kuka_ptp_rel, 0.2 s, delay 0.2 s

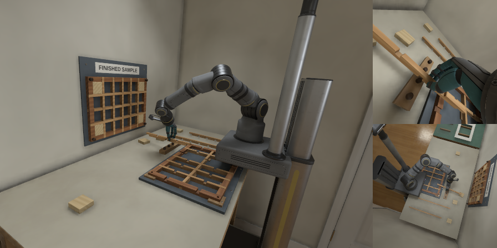R joints -61 56 -46 92 6 64 116, 458 98 877, -1 0 -100, -10 -99 0, 7, tips 13 29 104, 20 49 106, 6 49 105. Torso joints 582. Base. Camera -7 943 1236, 39 -88 -27, -90 -43 9

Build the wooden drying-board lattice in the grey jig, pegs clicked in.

PTP_REL {A1 -0.24, A2 -0.19, A3 -0.08, A4 0.31, A5 -0.05, A6 -0.09, A7 0.10}
GRIP(0.0)
SET_base({forward -13.0, left 1.6, turn_left 0.00})
